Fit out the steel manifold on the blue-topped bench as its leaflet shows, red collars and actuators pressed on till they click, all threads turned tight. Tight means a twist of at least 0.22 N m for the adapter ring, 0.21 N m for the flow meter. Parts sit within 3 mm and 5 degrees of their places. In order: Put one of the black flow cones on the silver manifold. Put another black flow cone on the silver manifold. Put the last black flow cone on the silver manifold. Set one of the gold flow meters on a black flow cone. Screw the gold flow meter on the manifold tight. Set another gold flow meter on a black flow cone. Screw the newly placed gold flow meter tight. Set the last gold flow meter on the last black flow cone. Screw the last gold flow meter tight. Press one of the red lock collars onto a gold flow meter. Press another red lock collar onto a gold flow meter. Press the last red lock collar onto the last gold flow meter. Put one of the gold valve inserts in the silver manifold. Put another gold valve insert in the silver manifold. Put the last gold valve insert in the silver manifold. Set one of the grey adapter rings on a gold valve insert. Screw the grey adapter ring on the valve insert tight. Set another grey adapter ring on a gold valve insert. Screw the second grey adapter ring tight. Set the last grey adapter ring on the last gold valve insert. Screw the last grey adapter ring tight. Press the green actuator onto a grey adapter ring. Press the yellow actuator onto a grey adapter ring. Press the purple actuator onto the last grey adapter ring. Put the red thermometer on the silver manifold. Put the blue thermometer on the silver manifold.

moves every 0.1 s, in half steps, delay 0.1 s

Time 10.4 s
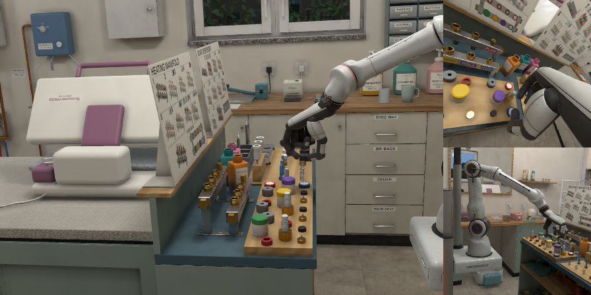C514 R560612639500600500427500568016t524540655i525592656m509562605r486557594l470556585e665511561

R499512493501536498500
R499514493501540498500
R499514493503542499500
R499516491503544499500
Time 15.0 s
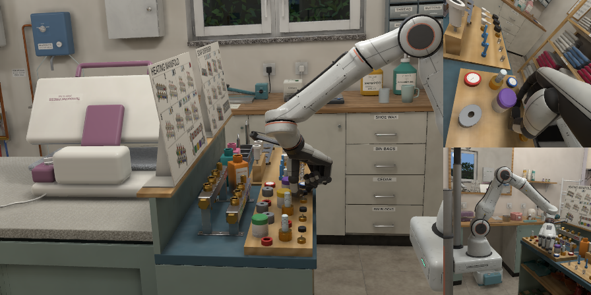C514 R560637631501600502570498572009t524546655i525590656m509562605r486557594l470556585e623517578

Rt500503500
Rt501503500i501495500
Ri500498500
Rt501502498i501496498l500500499
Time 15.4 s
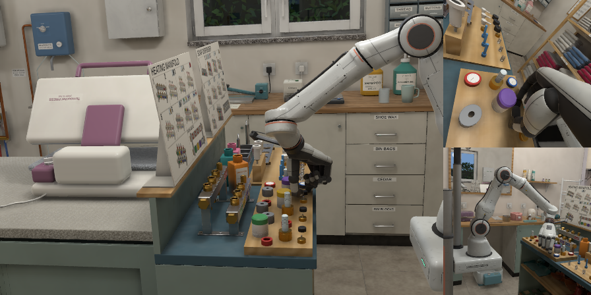C514 R560637631501600502570498572007t524548655i525590656m509562605r486557594l470556585e623517578

Rt501508496i501490496m500500496r500501496l500500497
Rt502514493i503484493r500500496l501500496
Rt502515494i502485494m500500495r500500496l501501496
R502502501t502515493m500500495r500500496l501501496
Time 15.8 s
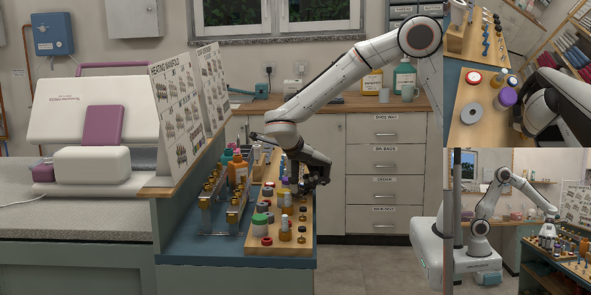C514 R559637630501600501569498572003t524550653i525586654m509562601r486557590l470556581e622517578

R502496501i503486494r500500496l501501496
R502482501t503516493i503485494m500500496r500501496
R502460501m500500496r500501496l500501497
R497440497500498500500
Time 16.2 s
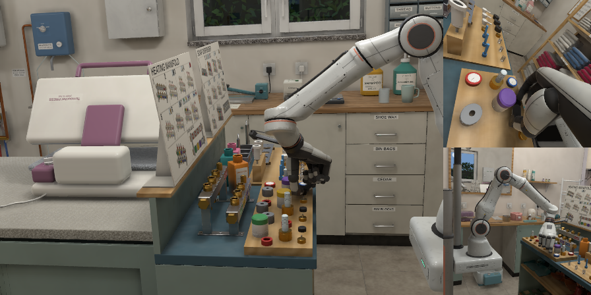C514 R560633631501600501569498572003t524550654i526586655m509562595r487558585l470557577e625516577

R487432490500494500500t502516492m500500496r499501496l500501497
R461434475500484500500m500501496l500501497
R430450455501470498500
R407464442501460498500m500502498r500502498l500501498
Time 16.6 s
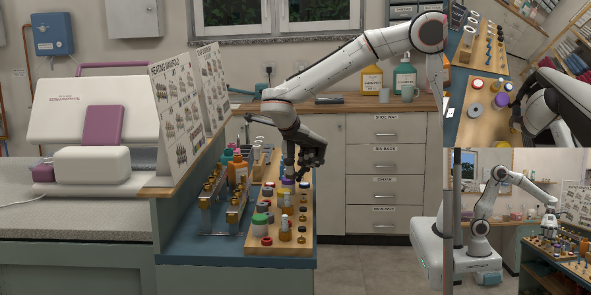C514 R551620625501600501559498580003t524550654i526586655m509563590r486559581l469559573e627515574

R401470437498458499500
R400470434497456501500
R399468436498454504500
R399468436498456504500
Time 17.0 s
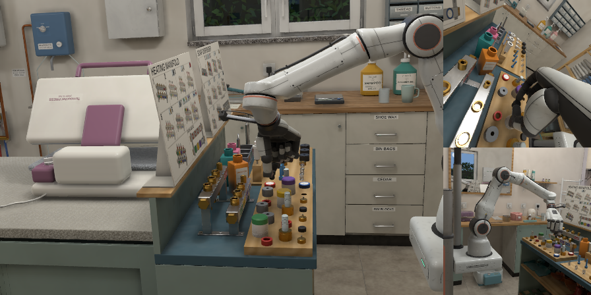C514 R529613611502600502531498595004t524550654i526586655m509564589r486560580l469559572e621517571

R399468436497456503500
R401470437497456503500
R401470437498456504500
R401470437498456504500
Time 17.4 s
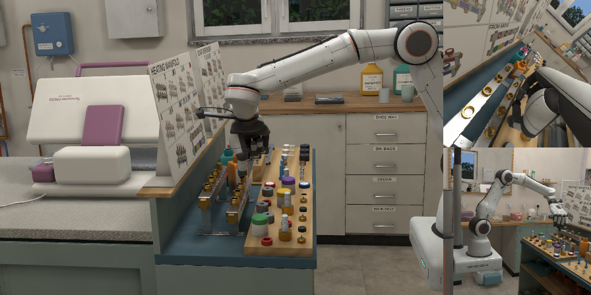C514 R507606597502600501498499600004t524550654i526586655m509564589r486560580l469559572e612521567

R410472441497460503500
R427480452497466503500
R452494469498478504500
R472502484498488506500
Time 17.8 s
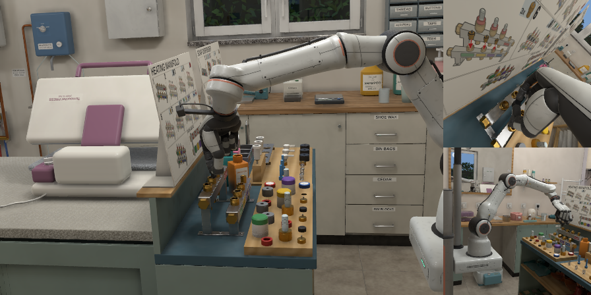C514 R492603588503600501476500597004t524550654i526586655m509564589r486560580l469559572e606525565

hold
R500500500
hold
hold
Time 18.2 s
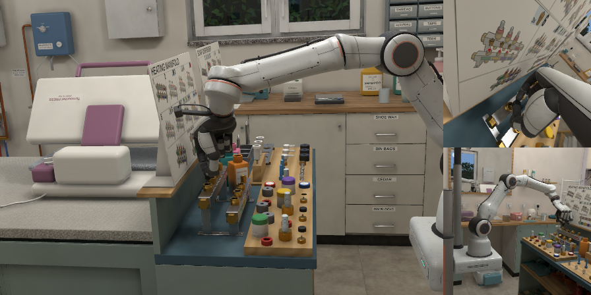C514 R489603586501600500473500596004t524550654i526586655m509564589r486560580l469559572e605526564

R501508503504500502500
R500518504507500503500t503516492i502485492r499501499
R500520504
R501518503504500502500
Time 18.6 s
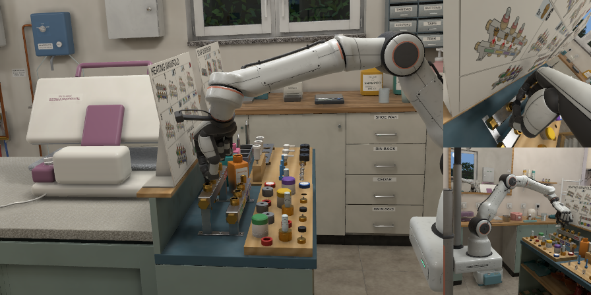C514 R489607587499600503473497596004t524550654i525586655m509564589r486561579l469559572e605526564

R501520503
R502522501
R503516503
hold
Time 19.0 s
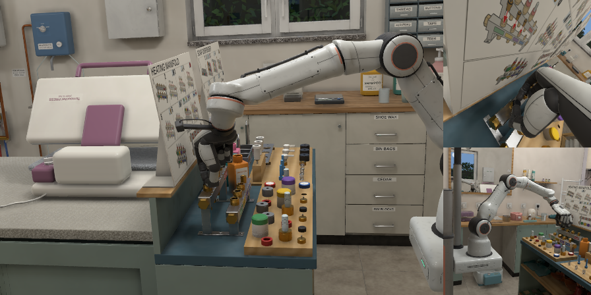C514 R489610587499600504473496596004t525550653i525586655m509564589r485561579l469559572e604526563

hold
R501500503500498500500t501508497i501492497
Rt499500500i500499500
R504498502500498500500t500499500i500501500
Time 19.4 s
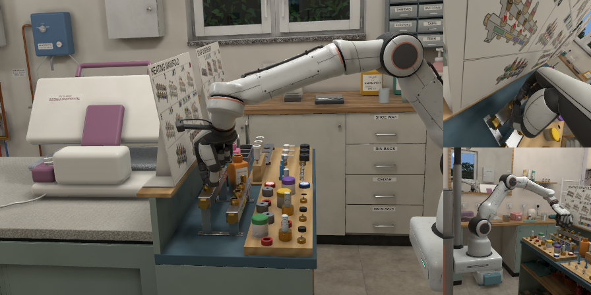C514 R489610587499600504472496596004t524550653i525586655m509564589r485561579l469559572e605526563

R504494502500498500500t500498500i500502500
R512482498500494500500t501498500i500502500
R522470494500486500500t501498500i500503500
R546482484498470499500t500494500i499505500m500499506r500498505l501498504
